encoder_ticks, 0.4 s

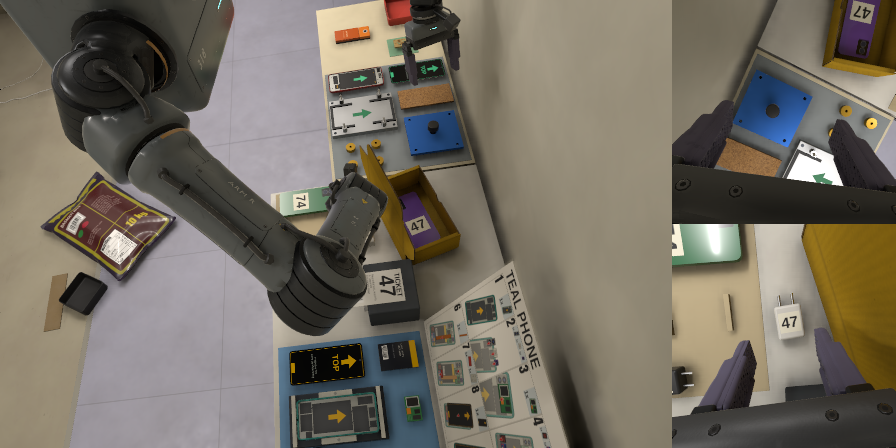R joints 65 35 -121 108 -33 -23 -137, 288 -84 892, -2 32 -95, 96 27 7, 58. L joints 52 60 -72 105 -61 -12 -120, 453 255 1023, 15 -31 -94, -90 -43 0, 94. Torso joints 615. Base. Camera 415 -652 1868, -16 50 -85, 99 9 -13
2788,2443,672,3278,1675,1783,484,58,2644,2733,1232,3243,1351,1913,684,94,615,0,0,2048

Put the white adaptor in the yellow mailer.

2739,2411,665,3190,1734,1799,439,58,2644,2733,1232,3242,1352,1914,684,94,615,0,0,2048
